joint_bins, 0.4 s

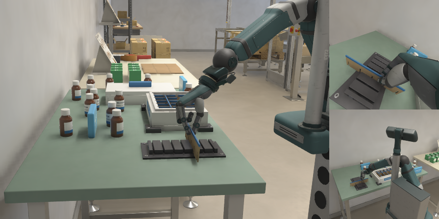R joints -102 27 96 17 26, -97 617 53, -28 4 -96, 16 99 0, 0, tips 15 39 124, 17 52 125, 7 43 71. Torso joints 492. Base. Camera -1088 978 393, 93 -26 -26, -27 -96 2

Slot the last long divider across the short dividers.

128 119 123 142 128 0 128 128 128 128 128 128 128 128 125 128 128 128 128
